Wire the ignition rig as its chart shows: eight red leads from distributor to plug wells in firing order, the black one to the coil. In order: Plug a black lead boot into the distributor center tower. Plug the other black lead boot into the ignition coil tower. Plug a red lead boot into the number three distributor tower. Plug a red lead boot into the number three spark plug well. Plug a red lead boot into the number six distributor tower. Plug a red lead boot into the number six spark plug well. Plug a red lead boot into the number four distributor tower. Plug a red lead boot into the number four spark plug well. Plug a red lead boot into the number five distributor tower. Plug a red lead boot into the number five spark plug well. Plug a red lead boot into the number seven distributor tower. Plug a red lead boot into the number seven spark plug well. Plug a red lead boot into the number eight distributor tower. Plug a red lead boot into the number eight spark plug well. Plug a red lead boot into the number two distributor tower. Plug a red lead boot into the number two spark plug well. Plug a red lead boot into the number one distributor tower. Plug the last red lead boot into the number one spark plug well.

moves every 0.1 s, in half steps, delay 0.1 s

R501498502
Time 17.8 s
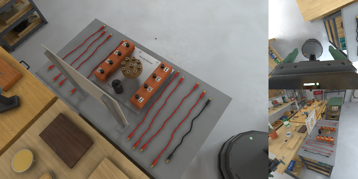C564 R594677204500600500444500583110e674587237

B498499502
B494495505
R503500501 B488489511
B482483517
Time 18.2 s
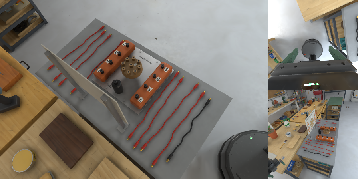C564 R595677205500600500443500582110e675587240

B476478522
B471474527
B466469532
B462465536
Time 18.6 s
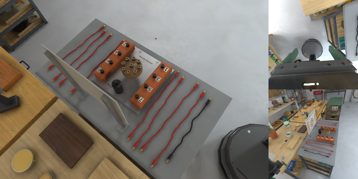C564 R604677212500600500437500577110e681587253

B458461539
B455458542
B453455545
B451453548
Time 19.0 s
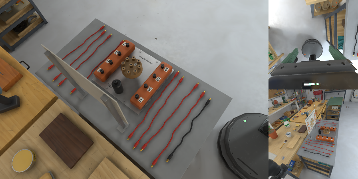C564 R616677225500600500427500569110e687587275

B449451549
B448450549
B448451549
B449451549
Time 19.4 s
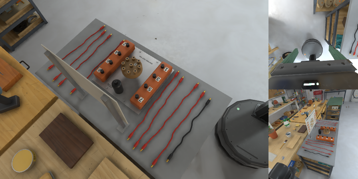C564 R626677240500600500419500559110e690587296

B450452548
B452454546
B454457544
B457461540
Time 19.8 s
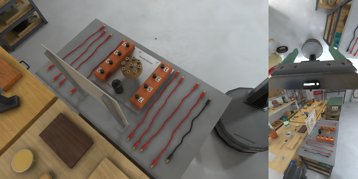C564 R635677258500600500412500547110e691587322

B461464537
B466468533
B470473528
B475478523
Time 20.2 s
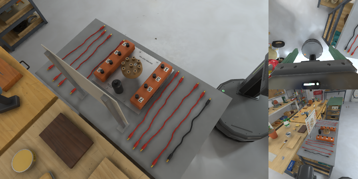C564 R640677272500600500407500537110e689587343

B481483518
B487488512
B492493507
B497497503
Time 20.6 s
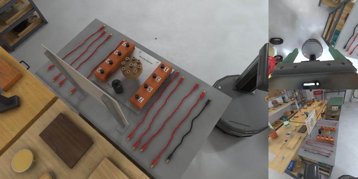C564 R642677278500600500405500532110e687587353

B497496502
B495491503
B491485506
B487480509
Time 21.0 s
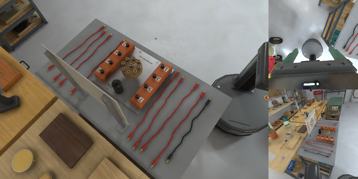C564 R642677280500600500405500531110e685587355

B484475511
B481470513
B479465516
B476461518
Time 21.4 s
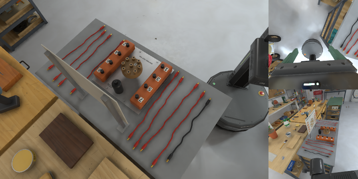C564 R637677289500600500404500528110e679587364

B473457519
B471453520
B469450522
B468447524
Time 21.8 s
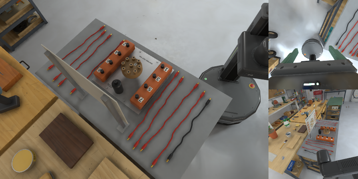C564 R629677302500600500403500522110e666587380

B466444525
B464441526
B463439526
B463438527
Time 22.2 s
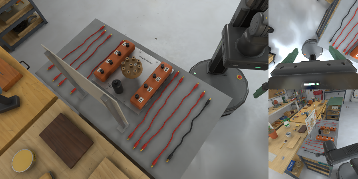C564 R615677321500600500401500514110e644587403

B462438528
B462437528
B462437528
B462437527
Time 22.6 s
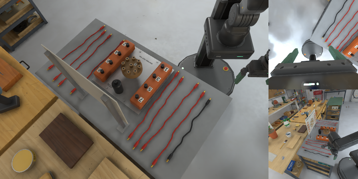C564 R600677339500600500400500505110e622587423

B462438527
B463439527
B464441526
B465443525
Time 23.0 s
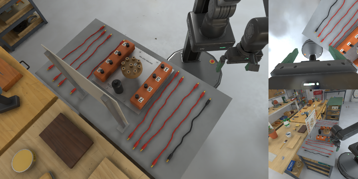C564 R587677352500600500400500498110e605587436

B467446524
B469449523
B471453521
B473456519
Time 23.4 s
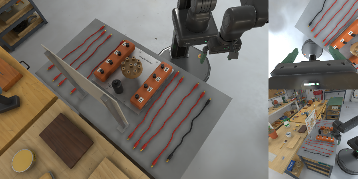C564 R572677365500600500400500491110e584587450

B476460517
B478464516
B481469514
B483474512
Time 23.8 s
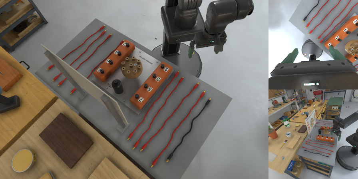C564 R560677374500600500401500486110e565587461

B487479509
B490484507
B493490505
B496495502
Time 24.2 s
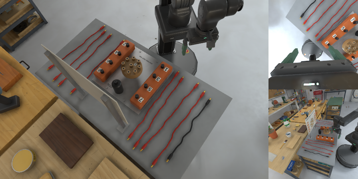C564 R555677378500600500401500483110e558587465

hold
hold
hold
hold
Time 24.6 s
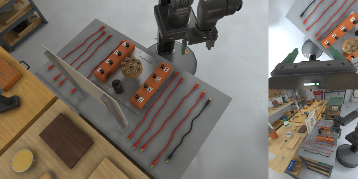C564 R555677378500600500401500483110e558587465

hold
R499504503
R501514502e500516500
R500528500e500532500
R500542500e500542500
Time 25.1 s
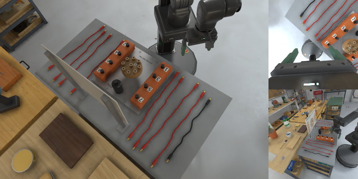C564 R555680378500600500401500483110e558590465

R499550503e501542497
R499550503e501542497
R499542503e500542500
R501542502e500542500
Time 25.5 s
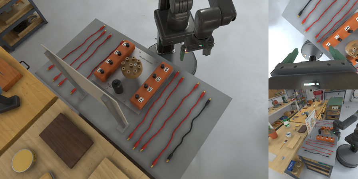C564 R555690378500600500401500483110e558597464

R501540502e500542500
R501540502e500542500
R498538501e500542500
R498538501e500542500
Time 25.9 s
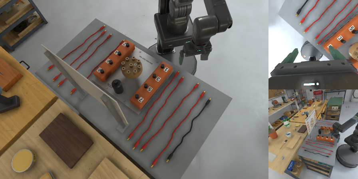C564 R555700378500600500401500483110e558609464

R499536503e499542503
R501528502e499540506
R501514502e499524503
hold
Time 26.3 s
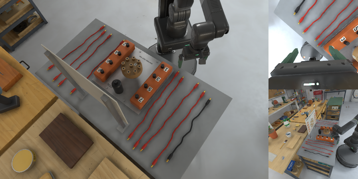C564 R555706378500600500401500483110e558615465

hold
hold
hold
R483496507500510500500
R462492511500522500500
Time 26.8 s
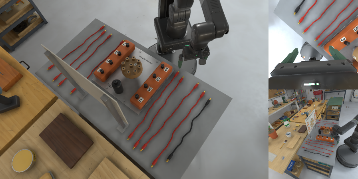C564 R555706378500600500401500483110e558616465

R433486522500538500500
R408482529500550500500
R393478534498560501500
R387476536499566503500
